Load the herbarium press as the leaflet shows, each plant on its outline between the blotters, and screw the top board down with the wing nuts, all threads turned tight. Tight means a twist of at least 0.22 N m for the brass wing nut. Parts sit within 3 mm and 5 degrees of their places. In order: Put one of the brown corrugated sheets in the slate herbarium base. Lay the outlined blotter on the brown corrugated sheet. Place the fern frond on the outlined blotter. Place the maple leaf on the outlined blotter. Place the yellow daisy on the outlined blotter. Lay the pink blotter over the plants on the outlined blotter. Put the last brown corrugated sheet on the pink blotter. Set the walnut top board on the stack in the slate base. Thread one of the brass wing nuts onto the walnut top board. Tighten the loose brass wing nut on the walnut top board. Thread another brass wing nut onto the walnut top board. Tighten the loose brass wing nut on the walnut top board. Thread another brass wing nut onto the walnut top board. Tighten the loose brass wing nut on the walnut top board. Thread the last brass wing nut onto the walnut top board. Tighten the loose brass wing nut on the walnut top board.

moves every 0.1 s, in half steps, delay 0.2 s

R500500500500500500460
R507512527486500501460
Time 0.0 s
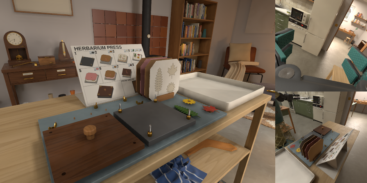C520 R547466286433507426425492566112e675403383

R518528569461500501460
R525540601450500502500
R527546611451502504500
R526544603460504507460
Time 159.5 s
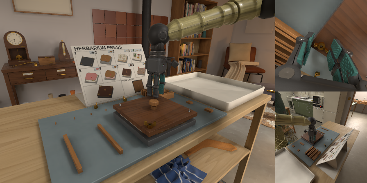C520 R521558411500600500453500412042e635468431

R499498498500450500500
hold
hold
R500500500500504500473
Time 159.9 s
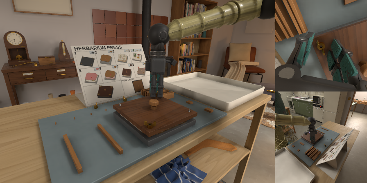C520 R521558411500600500501500400042e635469431

R500500500500510500500
R499500498500522500500
R500498500500536500500
R500498500500562500497e500502500
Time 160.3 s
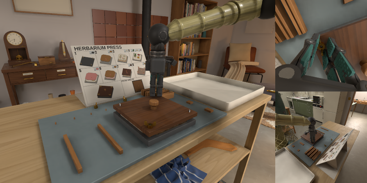C520 R521558411500600500495500400016e635469431

R502498499500588500500
R502498499500600500500
R499498498503602500500
R499498498503600500500
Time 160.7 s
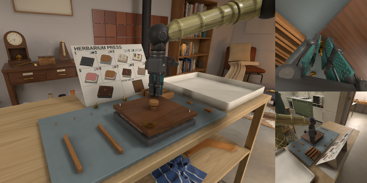C520 R521558411500600500445500417013e635468431

R499498498500600500500e500500500
R500498500500600500500
R500498500501600502500
R499498498501602502500
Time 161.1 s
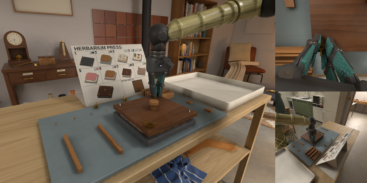C520 R521558411500600500402501479013e634467430

R499500498500602500500
R500500500500602500500
R500500500501600502500e500498500
R499498498501600502500
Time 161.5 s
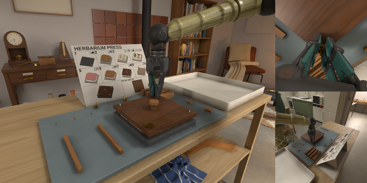C520 R521558411501600500416500554013e634465430

R499498498501602502500
R499498498500602500500
R500498500500600500500
R500498500500600500500e499494498
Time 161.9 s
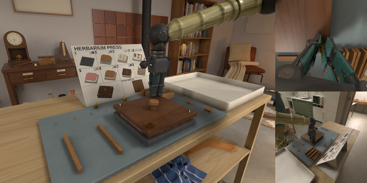C520 R521558411500600500477500597013e634464430

R500498500503602500500
R499498498503602500500
R499498498500600500500e499494498
R499498498500600500500
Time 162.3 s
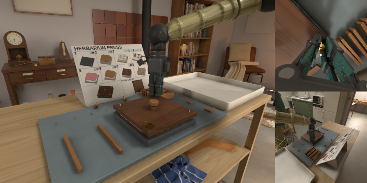C520 R521558411500600501552499585013e633462429

R502500499501600502500
R500500497501600502500
R499498498500602500500e497498500
R500498500500602500500
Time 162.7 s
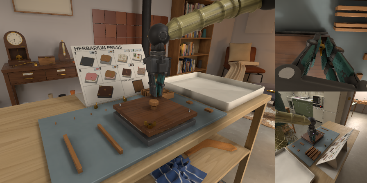C520 R521558411500600500597500525013e633460429

R500500500500602500500
R499498498500600500500
R499498498502600499500
R499498498502600499500
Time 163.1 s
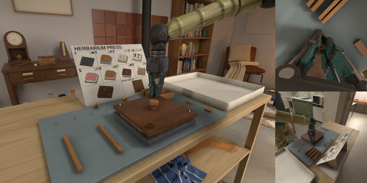C520 R521558411500600500587500450013e632459428

R499498498501574502500
R500498500501532502500
R500500500500506500500
hold
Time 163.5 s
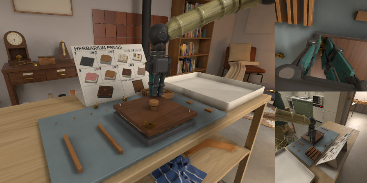C520 R521558411500600500542500409013e631455427

R500500500500500500529
R500500500500474500500e502512503
R500500500500432500500
R500500497500408500500
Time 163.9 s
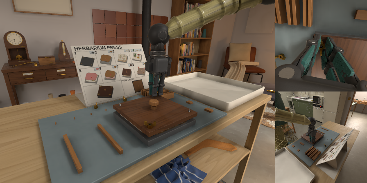C520 R520558411500600500544500410019e631455427

R500498497500402500500
R500498497500400500500
R499498498500402500500
R499500498500402500500e502514503
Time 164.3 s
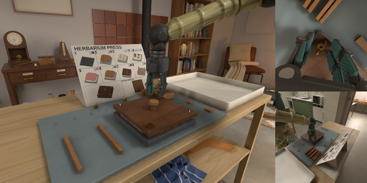C520 R521558411500600500591500459042e632458428

R500500500500402500500
R500500500500402500500
R499498498500402500500
R500498497500400500500
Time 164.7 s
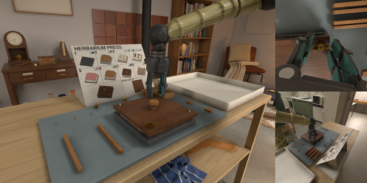C520 R520558411500600500595500532042e633460429

R502498499500402500500e505512504
R502500499499402498500
R500500500499402498500
R499500498500400500500
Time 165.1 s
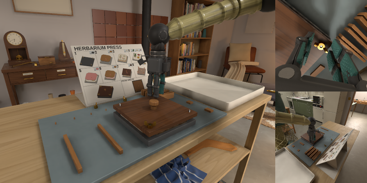C520 R521558411500600500546500589042e633462429

R499498498500402500500
R500498497500400500500e502514503
R499500498500400500500
R500500500500400500500
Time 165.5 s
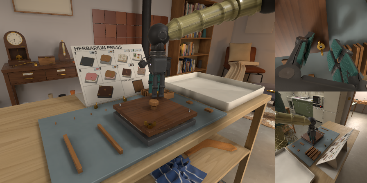C520 R520558411500600500472500596042e633463429

R500498500500402500500
R500498497500402500500
R500500497499400498500
R500500500499402498500
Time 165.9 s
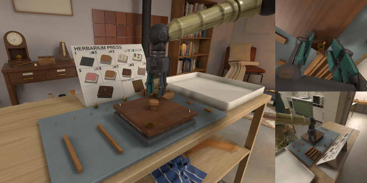C520 R521558411500600500413500550042e634465430

R500500500500400500500e504510502
R500498500500400500500
R500498497500402500500
R499498498500402500500
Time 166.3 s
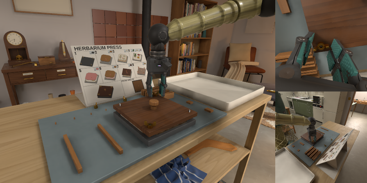C520 R521558411500600500403500476042e634467430

R499500498500400500500e501508502
R500500500499400498500
R502500499499402498500
R500498497500404500500
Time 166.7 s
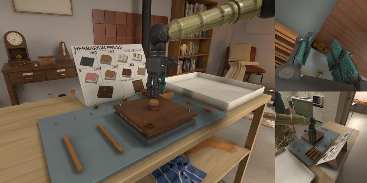C520 R520558411500600500446500416042e635468430

R500498497500436500500
R499498498500476500500
hold
hold
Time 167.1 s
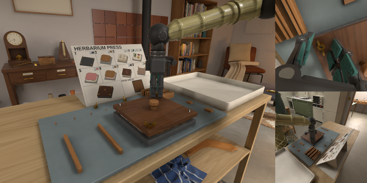C520 R521558411500600500500500400042e635469431

R500500497500504500472
R500500497500510500500
R500498500500520500500e501508502
R500498500500536500500
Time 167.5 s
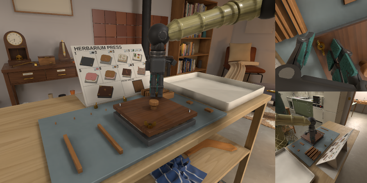C520 R521558411500600500498500400032e635468431

R502500499501564502500
R500500497503588500500
R499498498500598500500
R499498498500600500500
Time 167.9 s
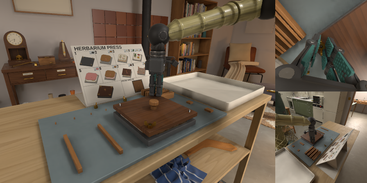C520 R521558411500600500461500408015e635469431

R500498500500600500500
R502498499500602500500e500500500
R500498497500602500500
R499498498501602502500
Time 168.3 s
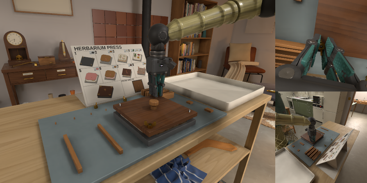C520 R521558411500600500408500460015e634467430

R499498498501600502500
R499498498500600500500
R500500500500602500500
R500500500500600500500e500500500
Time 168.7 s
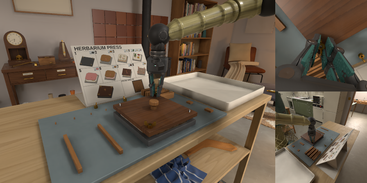C520 R521558411500600500407500536015e634466430

R499498498500600500500
R499498498503600500500
R499498498503602500500
R499498498500600500500
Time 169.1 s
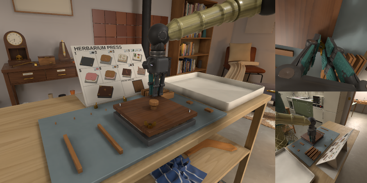C520 R521558411500600500459500591015e634465430

R500498500500602500500
R500500500501602502500e502494499
R502500499501600502500
R502498499500600500500
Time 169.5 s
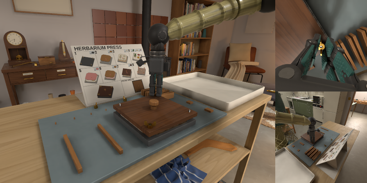C520 R520558411500600500535500594015e633462429

R499498498500602500500e496494498
R499498498502602499500
R499498498502600499500
R499498498501600502500
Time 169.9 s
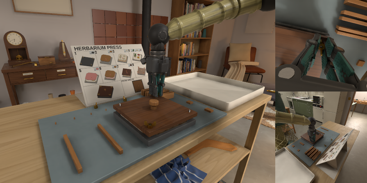C520 R521558411500600500590500543015e633461429

R499498498501600502500
R500498500500602500500e499494498
R499498498500602500500
R499498498501600502500
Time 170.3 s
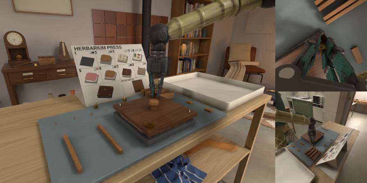C520 R521558411500600500595500468015e632458428

R499498498503600500500
R500498500502574499500
R499500498500532500500
hold
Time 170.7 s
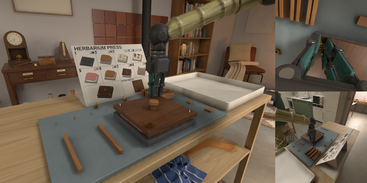C520 R521558411500600501548500412015e631456427

hold
R500500500500456500527e505512504
R500498500500414500500
R502498499500400500500
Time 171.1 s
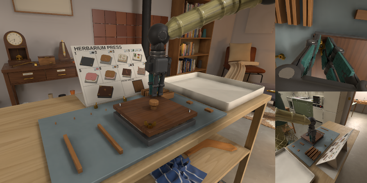C520 R520558411500600500545500411014e631455427

R500498497500400500500
R499500498499398498500
R499500498499398498500e504516505
R499500498500398500500
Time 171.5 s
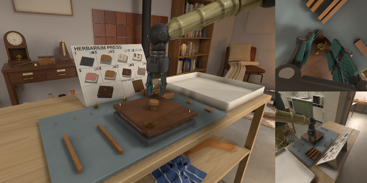C520 R521558411500600500594500467041e632458428

R502500499500398500500
R502498499500400500500
R500498500500400500500
R500500500500398500500
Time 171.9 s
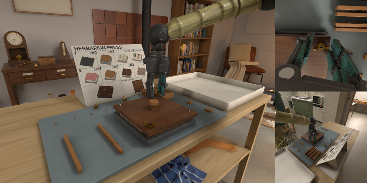C520 R521558411500600500590500543041e632461429

R499500498500400500500e505512504
R499498498499400498500
R500498497499406498500
R500500497500442500500
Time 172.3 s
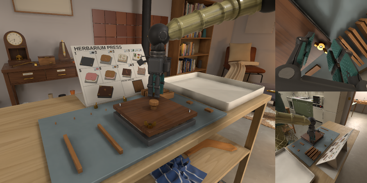C520 R520558411500600500535500594041e633463429

R499500498500480500500
R500498500
hold
R500500497500502500472
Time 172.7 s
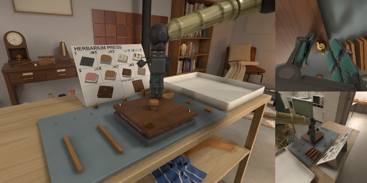C520 R520558411500600500499500600041e633463429

R500500497500504500500
R499498498500510500500
R499498498500520500500
R500498500501534502500
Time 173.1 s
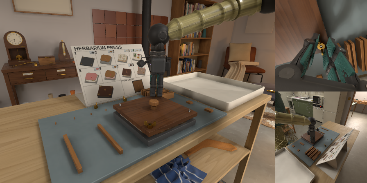C520 R521558411500600500502500600017e633463429

R500498500501558502500
R500498500500574500500e500500500
R499498498500570500500
R499498498500556500500
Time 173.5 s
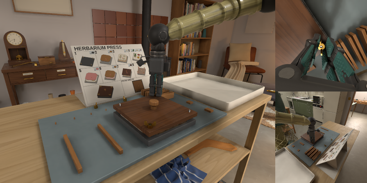C520 R521558411500600500535500594016e633462429

R500498497502538499505
R500498497502524499500
R500498497500520500500
R500498497500518500500
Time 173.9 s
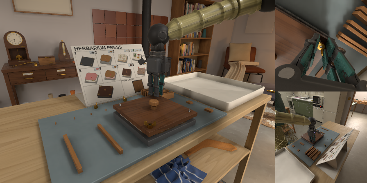C520 R520558411500600501566499575018e633462429

R500498497500494500500
hold
R500498500
hold
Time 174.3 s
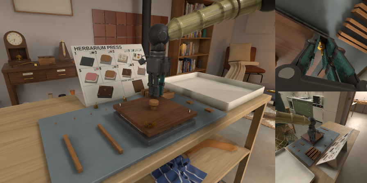C520 R521558411500600500567499574017e633462429

hold
R497468500500460500510
R494440502500418500509
R482440506500404500500
R468466511502406499500
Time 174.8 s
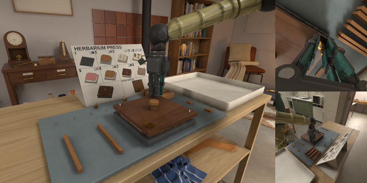C520 R520556411500600500557500582022e633461429

R451484518500408497500e461504494
R442494523499410498500
R441500524500410500500
R441498524500410500500
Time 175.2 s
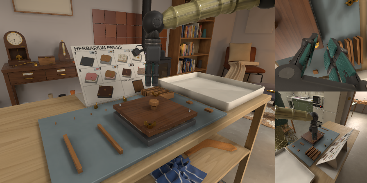C520 R514547414500600501489499599026e629460428

R438498523500410500500
R438500523500410500500
R441500524500410500500
R447506522501410502500
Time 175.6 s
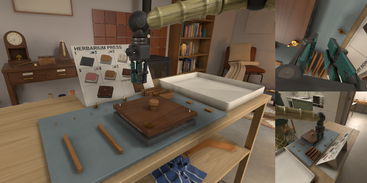C520 R500547419501600500428501569026e617462425

R451510518501410502500
R463526514500408500500
R479548508500404500500
R491552504501422502500e490540503
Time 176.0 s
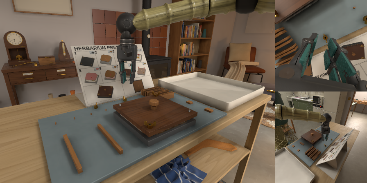C520 R488548424501600500400501508026e605465422

R498528501501462502500e500522503
R502504499501490502500
hold
R500498497500500500500
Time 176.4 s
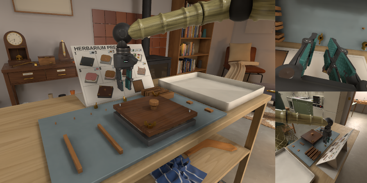C520 R485557426501600500410501456026e602472422

hold
hold
R500526500500496500500
R501550502500492500500
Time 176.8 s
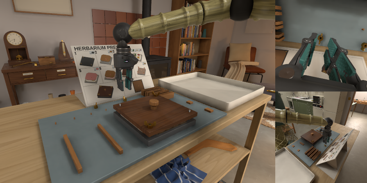C520 R485557426500600500411500455026e602472422

R501558502500494500500
R500546503
R500534500
R500526497
